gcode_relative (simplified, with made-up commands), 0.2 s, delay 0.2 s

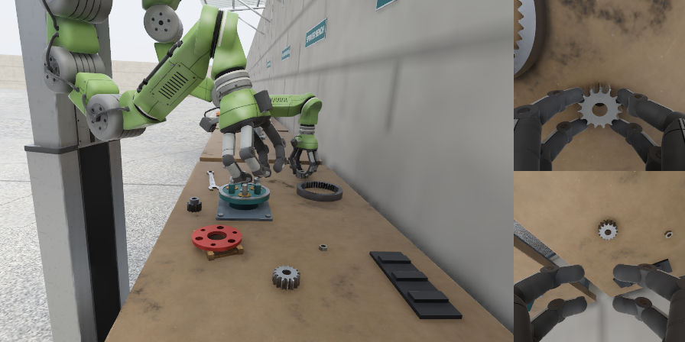R 543 -348 195, 40 -13 -91, 29 96 -1, 26, tips 19 -21 130, 18 21 130, -18 21 130, -18 -21 131. L 573 349 32, 0 0 -100, -86 51 0, 33, tips 19 25 146, 18 -24 146, -18 -20 146, -18 20 146. Base. Camera 628 -853 346, -19 95 -26, 98 21 5

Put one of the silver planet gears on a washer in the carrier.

T2 G91 G1 X-13.0 Y-37.9 Z18.8 A0.8 B-7.1 C-3.7 S17.6
T2 M100 (thumb) -0.1 -4.4 -1.5
T2 M100 (index) 0.0 4.4 -1.9
T2 M100 (middle) 0.0 4.0 -2.1
T2 M100 (ring) 0.0 -4.0 -2.5
